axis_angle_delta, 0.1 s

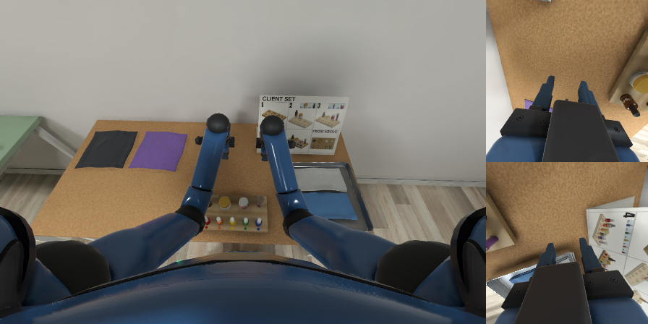R 563 -99 162, 21 -1 -98, 98 -6 21, 48. L 572 78 162, 21 -1 -98, -98 5 -21, 49. Base. Head 0 58. Camera 99 -1 827, 53 0 -85, 0 -100 0

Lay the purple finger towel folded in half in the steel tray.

right position: 0.0 0.0 0.0
left position: 0.1 0.0 0.0; rotation: -0.47 -0.37 -0.80 0.2
base: 0.8 6.3 0.0
head: -0.1 0.0
